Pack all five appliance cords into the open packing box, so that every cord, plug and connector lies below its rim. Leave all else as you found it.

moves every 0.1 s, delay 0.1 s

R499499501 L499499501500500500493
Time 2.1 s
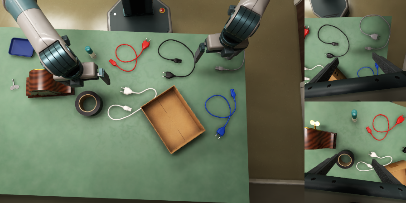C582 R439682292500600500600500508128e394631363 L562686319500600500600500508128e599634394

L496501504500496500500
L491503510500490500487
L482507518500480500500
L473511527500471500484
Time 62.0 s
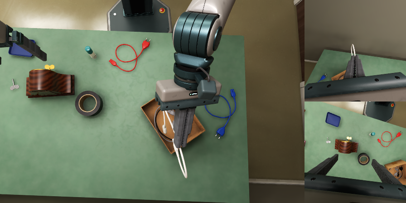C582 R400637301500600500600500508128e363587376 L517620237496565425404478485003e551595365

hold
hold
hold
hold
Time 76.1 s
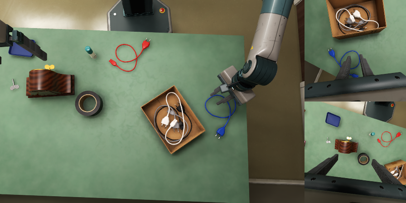C582 R400637301500600500600500508128e363587376 L569695281486599490454503589032e595626372

L514546517
L507539510
L503525505
L501514503
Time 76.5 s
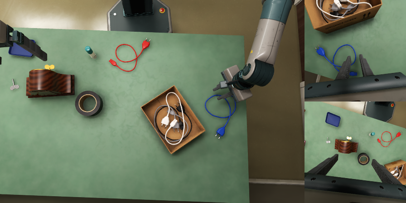C582 R400637301500600500600500508128e363587376 L573709286487599494461500592032e599632373

L500505501500501500500
hold
hold
L499499501500500500500
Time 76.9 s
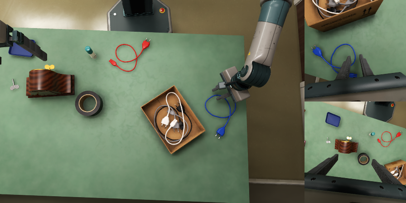C582 R400637301500600500600500508128e363587376 L573711286487599495462500592032e599633373

L500500501
L500507501
L500516501500501500500
L499523501
L499525500
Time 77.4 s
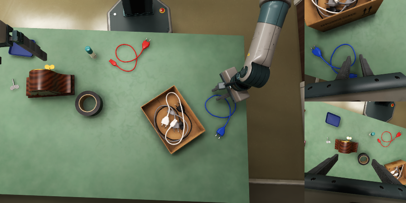C582 R400637301500600500600500508128e363587376 L573714286487599495462500592032e599635373

L499521500
L500516500
L500509501
R500499502 L500505501
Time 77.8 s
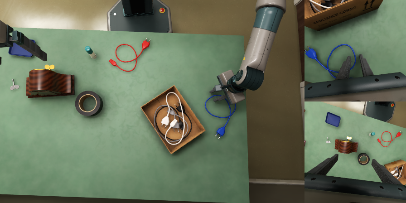C582 R400637301500600500600500508128e363587376 L573721285487599495462500593032e598639372

hold
L500501502500501500500
hold
L500499502500501500468
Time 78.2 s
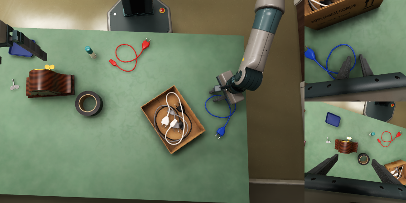C582 R400637301500600500600500508128e363587376 L573722286487599495463500593032e598639372

hold
hold
hold
hold
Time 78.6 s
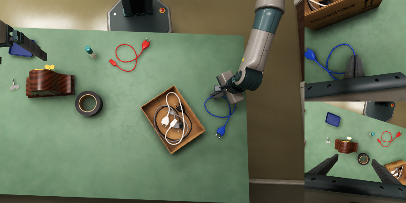C582 R400637301500600500600500508128e363587376 L573722286487599495463500593004e598639372

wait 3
L499499501
hold
hold
L499495501499499500500
L499491501499498500500
L500482500499497500500e497489499
L501474500499496501500
L501463500499495501500
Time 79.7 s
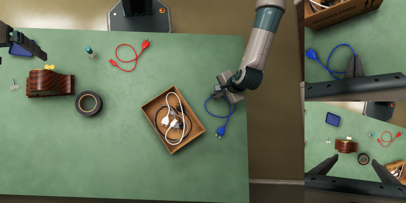C582 R400637301500600500600500508128e363587376 L573719285487599494461500592004e599636373

L501454500499494502500
L501443500499493502500
L501434500499492503500
L501423500498487504500
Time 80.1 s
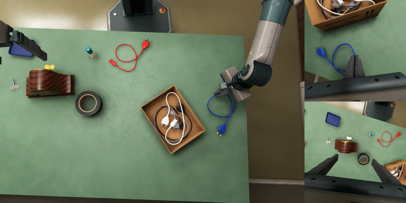C582 R400637301500600500600500508128e363587376 L574705285486599492455501590004e600629375

L501415500497482505500
L500410499496475506500e501460514
L499407498495470508500e500458515
L496408496494467509500e497458514
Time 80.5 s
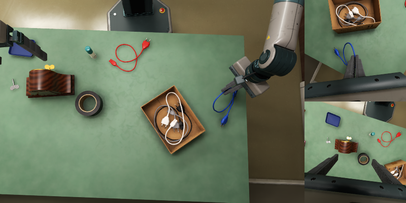C582 R400637301500600500600500508128e363587376 L574680284483597486439501579004e601617379

L493410494494467509500e493460512
L488417491494467509500e488464507
L482424486494467509500e481466502
L475433481494467509500
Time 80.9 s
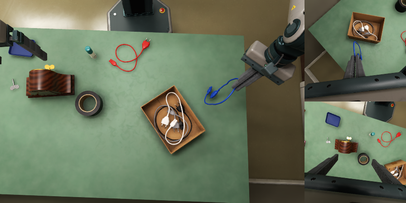C582 R400637301500600500600500508128e363588376 L572653282481594473415498553004e599604383

L469442475494466509500
L462453470494466509500
L456463466493466509500
L453473464493467508500
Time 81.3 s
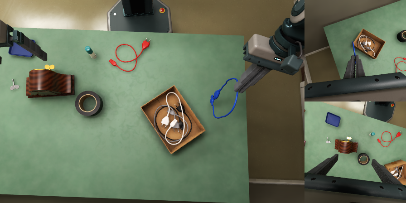C582 R400637301500600500600500508128e363588376 L562636274484591462402491520004e589596380

L453481464493469508500
L456489467494473507500
L460493470495477506500
L466497475496481505500
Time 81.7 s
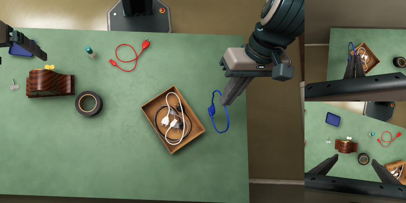C582 R400637301500600500600500508128e363588376 L548631263491587452402483489004e576593375

L472498479496485504500
L480499486497489503500
L487499491498492502500
hold
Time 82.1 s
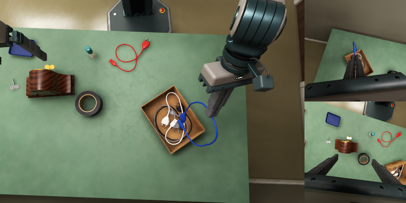C582 R400637301500600500600500508128e363588376 L539630256495585448406479474004e567593371

hold
hold
L500499501
hold
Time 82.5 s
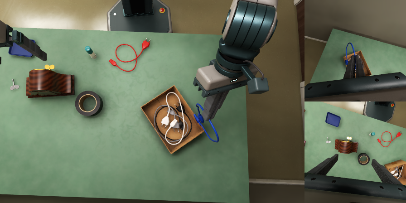C582 R400637301500600500600500508128e363588377 L538630255496585447407478471004e566593371

hold
hold
hold
hold
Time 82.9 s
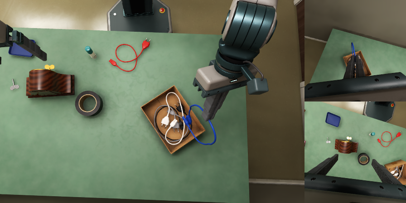C582 R400637301500600500600500508128e363588376 L538630255496585447407478471004e565593370

hold
hold
hold
hold
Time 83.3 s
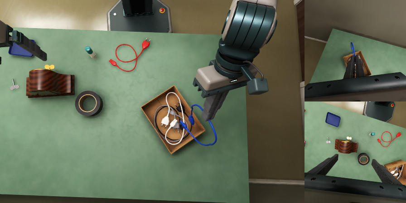C582 R400637301500600500600500508128e363588376 L538630255496585447407478471004e566593370

hold
hold
hold
hold
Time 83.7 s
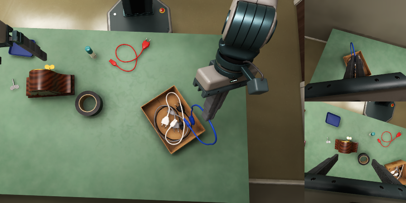C582 R400637301500600500600500508128e363588376 L538630255496585447407478471004e566593370

hold
hold
hold
hold
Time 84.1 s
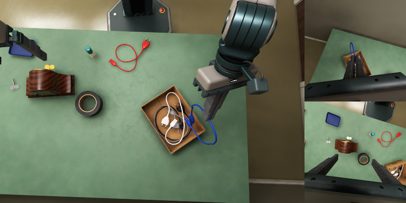C582 R400637301500600500600500508128e363588376 L538630255496585447407478471004e566593370

hold
hold
hold
hold
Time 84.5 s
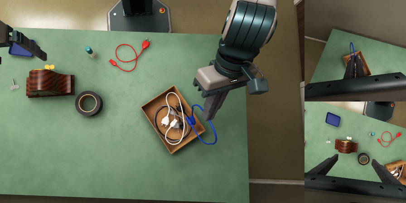C582 R400637301500600500600500508128e363588376 L538630255496585447407478471004e566593370

hold
hold
hold
hold
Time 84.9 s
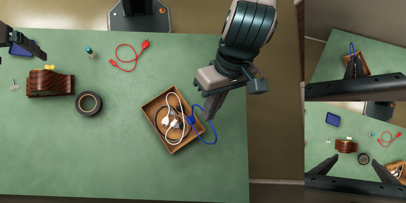C582 R400637301500600500600500508128e363588376 L538630255496585447407478471004e566593370

hold
L501508502501500500500
L501519502502500500500
L501536502504500500500
L502548502505500500500
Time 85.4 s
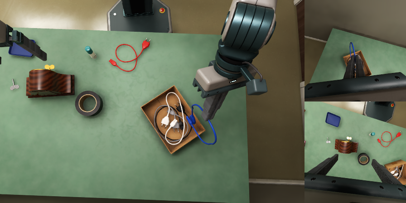C582 R400637301500600500600500508128e363588376 L538633255496585448407478471004e566595370

L502559502507500499500e501524488
L500563503507501499500e500525487
L491563506507504498500
L481560510506508496500
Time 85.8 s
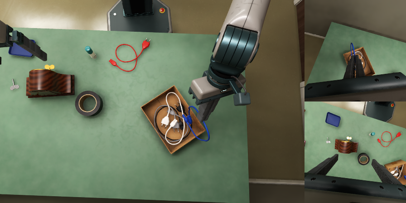C582 R400637301500600500600500508128e363587376 L538651255497589454406481470004e568601367

L470555514506512494500
L462551517505515493500
L458549518505518492500
L457550517505519492500
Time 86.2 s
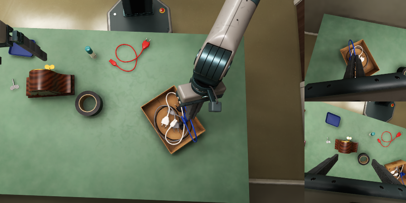C582 R400637301500600500600500508128e363587377 L529668259497592460403488481004e566606364

L459551515506521492500
L463554514506521492500
L469553511506522492500
L474552509505521492500
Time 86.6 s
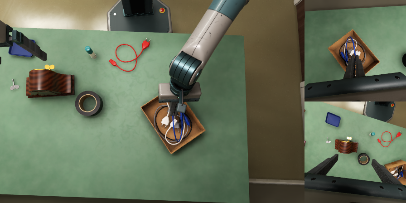C582 R400637301500600500600500508128e363587376 L517684263497594466400498502004e560613360

L480550506505521493500
L484549504505520494500
L488546502505520494500
L490543500505519495500
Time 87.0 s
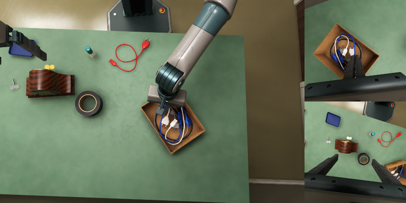C582 R400637301500600500600500508128e363587377 L510700264498596473403505524004e554623356

L488535500503514496500
L484528500502509497500
L481519500501505498500
L480512501501502499528
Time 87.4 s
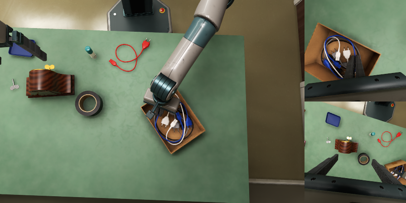C582 R400637301500600500600500508128e363587377 L506711264498597477408508539004e548631353

L486506500
L494503501
hold
L502499501
